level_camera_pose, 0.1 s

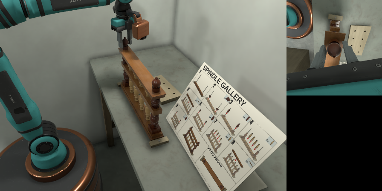R -84 455 980, 0 100 0, 74 0 67, 42. Camera 718, 0 61 79, 100 0 0
R479614495500600500574500567042

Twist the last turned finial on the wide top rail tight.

R479614495500600500520501598042
